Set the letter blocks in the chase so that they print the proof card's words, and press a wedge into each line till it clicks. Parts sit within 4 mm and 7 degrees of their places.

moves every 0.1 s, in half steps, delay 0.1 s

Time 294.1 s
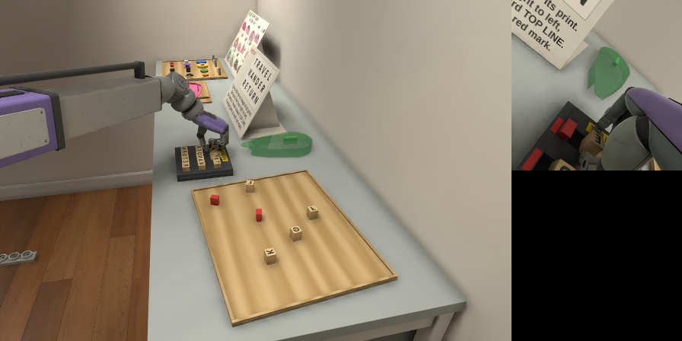C532 R472631496498600500598502522010t515524622i516562622m507536587r491531578l482532570e438576463

hold
Ri500499500
Ri500496499
Ri500495499
hold
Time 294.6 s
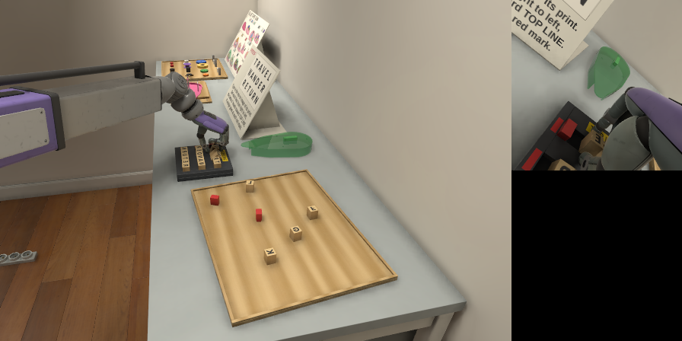C532 R472631496498600500598502522010t515524622i516562622m507536587r491531578l482532570e438576463

Ri500503500
R499496497501498496500
R501494498501498490500
R501494498503500486500i499504501
R501496498504500482500i499504501
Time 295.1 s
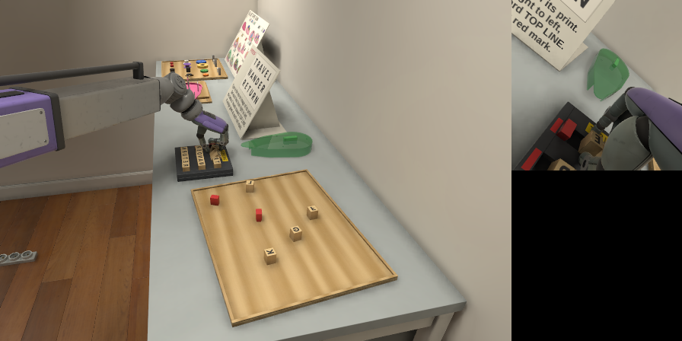C532 R473630496503600500597497523011t515524622i516563622m507536587r491531578l482532570e436577462

R499498497505500487500
R499498497503500492500i500497500
Ri501495499
Ri501495499
Ri500501500
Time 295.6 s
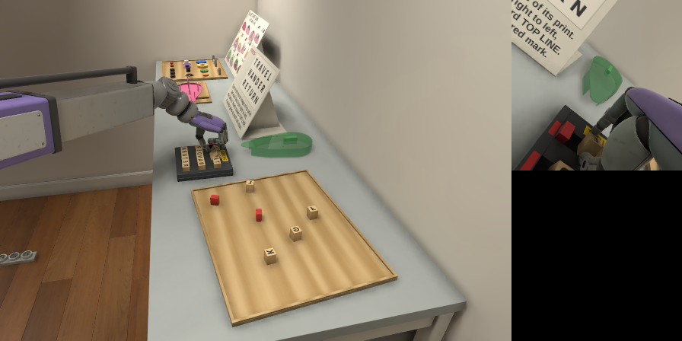C532 R473630496510599502597489523011t515523622i516563622m507536587r491531578l482532570e433578462

Rt500502500i500501500
Rt500501500
R499498497499500502500t500499500
R501498498497500508500t500499500
R501500498497500514500
